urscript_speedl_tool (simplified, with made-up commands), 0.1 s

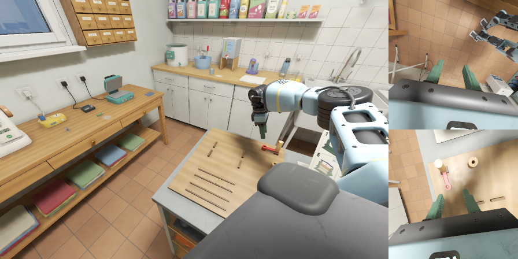R 352 458 575, 30 93 -19, -49 -2 -87, 46. L -418 260 -97, 0 100 0, 89 0 -45, 47. Base. Head -36 37. Camera 587, 0 60 80, 100 0 0

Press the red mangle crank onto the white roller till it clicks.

right: speedl(in_tool([0.011, -0.063, 0.040, 0.00, 0.00, 0.00]), a=5)
right: rq_move(149)
left: speedl(in_tool([0.000, 0.000, 0.000, 0.00, 0.00, 0.00]), a=5)
left: rq_move(146)
set_base([0.000, 0.000, 0.00])
set_head([0.00, 0.00])
